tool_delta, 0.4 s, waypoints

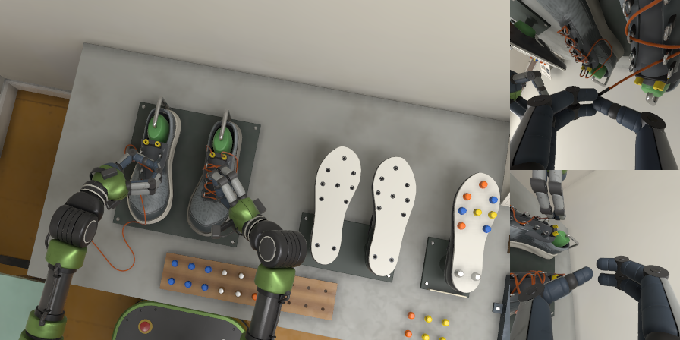R -108 1215 158, -58 10 80, 18 -95 25, 5, tips 0 -11 129, 12 10 131, -12 11 130. L -236 1279 183, 84 39 38, -52 33 79, 0, tips 0 6 129, 12 -5 131, -12 -4 130. Base. Camera 1452, -1 99 13, 100 1 0

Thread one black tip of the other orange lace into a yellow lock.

R521544478487499576501t500500500i500499500m500499500 L415472464538484473500t500498500i500501500m500502500 B500500500
